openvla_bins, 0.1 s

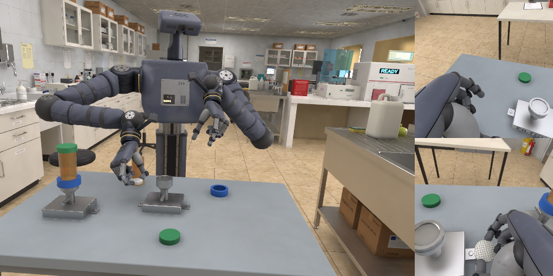R -208 138 857, 39 92 1, -44 20 -87, 18, tips 17 23 107, 17 68 108, 6 44 66, -10 42 58, -21 41 53. L -15 3 902, -44 89 -9, -60 -22 77, 47, tips 15 -5 125, 15 -89 126, 6 -44 74, -10 -40 66, -22 -39 60. Base. Camera 408, 5 -97 -24

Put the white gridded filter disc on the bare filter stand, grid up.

137 120 126 127 132 130 40 128 128 128 128 128 128 128 128 128 128 128 128 128 128 128 128 128 128 128 128 128 124 128 128 128 128 128 128 128 128 128 128 128 128 128 128 128 128 128 128
